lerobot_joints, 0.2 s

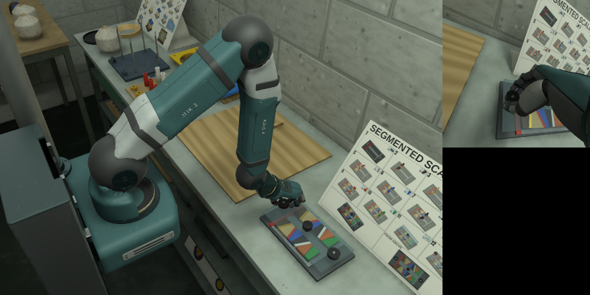R joints 7 49 134 -43 23, 491 -25 55, 12 22 -97, 91 -42 1, 28, tips 20 24 124, 24 67 125, 6 68 124. Torso joints 789. Base. Camera -55 -600 939, 38 65 -65, 86 -52 -2
{"j1.pos": 6.9, "j2.pos": 48.8, "j3.pos": 134.0, "j4.pos": -42.8, "j5.pos": 23.0, "grip.pos": 29, "thumb_x.pos": 20.1, "thumb_y.pos": 24.2, "thumb_z.pos": 123.9, "index_x.pos": 23.9, "index_y.pos": 67.2, "index_z.pos": 125.0, "middle_x.pos": 6.0, "middle_y.pos": 67.7, "middle_z.pos": 123.9, "t1.pos": 789.0, "forward.pos": 0.0, "left.pos": 0.0, "turn_left.pos": 0.0}

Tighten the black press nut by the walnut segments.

{"j1.pos": 5.3, "j2.pos": 47.1, "j3.pos": 132.1, "j4.pos": -36.6, "j5.pos": 0.7, "grip.pos": 46, "thumb_x.pos": 15.1, "thumb_y.pos": 17.2, "thumb_z.pos": 123.9, "index_x.pos": 23.9, "index_y.pos": 77.2, "index_z.pos": 125.0, "middle_x.pos": 6.0, "middle_y.pos": 78.7, "middle_z.pos": 124.9, "t1.pos": 788.8, "forward.pos": -0.1, "left.pos": 0.0, "turn_left.pos": 0.0}
